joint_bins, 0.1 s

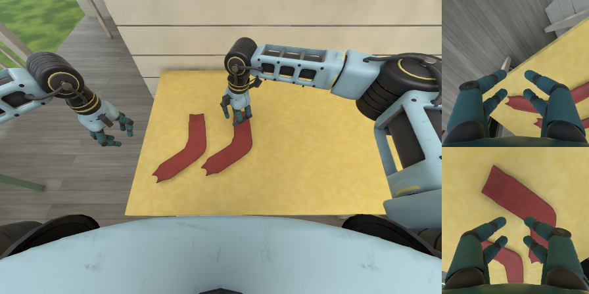R joints 89 22 -97 88 -90 84 31, 483 -51 888, -1 -1 -100, -81 -58 1, 28, tips 19 -22 131, 19 22 131, -19 22 131, -19 -22 131. L joints 106 81 -110 123 -91 85 5, 388 323 915, 1 1 -100, 80 -60 0, 27, tips 18 22 131, 19 -22 131, -19 -22 131, -19 22 131. Torso joints 664. Base. Head 0 62. Camera 118 1 1345, 47 0 -88, 0 -100 0

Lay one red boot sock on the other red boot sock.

128 122 128 123 127 128 119 64 128 128 128 128 128 128 128 128 128 128 128 128 126 126 128 132 127 127 148 62 128 128 128 128 128 128 128 128 128 128 128 128 128 128 128 128 128 128
